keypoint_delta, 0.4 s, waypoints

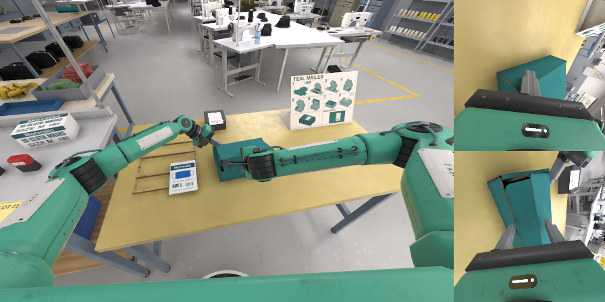R 67 511 432, -16 71 69, -15 -71 69, 66. L -38 567 584, 74 66 12, 65 -75 12, 0. Base. Camera 636, 0 73 69, 100 0 0

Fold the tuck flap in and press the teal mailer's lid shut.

R510539504497501500495501499 L499500500 B500500500
